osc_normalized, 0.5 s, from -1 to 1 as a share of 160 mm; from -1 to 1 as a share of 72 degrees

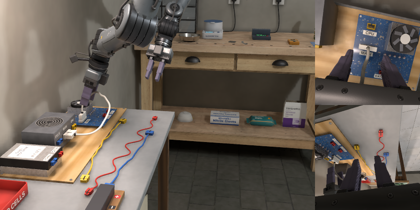R 243 -155 145, 15 57 -81, -99 5 -15, 30. L 437 29 95, 34 3 -94, 9 -100 0, 58. Base. Camera -165 1339 562, 24 -92 -33, -97 -25 0

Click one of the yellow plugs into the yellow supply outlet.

[0.004, 0.011, -0.011, -0.007, -0.002, 0.000, 0.37, -0.291, 0.472, 0.336, 0.021, -0.016, 0.280, 0.37, 0.000, 0.000, 0.000]
